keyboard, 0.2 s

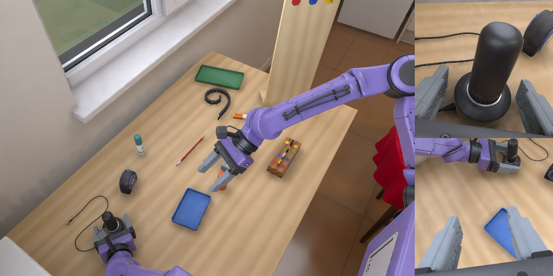R 11 730 456, -65 67 -35, -47 0 88, 56. L -290 947 416, -39 42 82, 90 -1 43, 84. Base. Camera 970, 1 78 63, 100 -1 0

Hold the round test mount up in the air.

L> x40
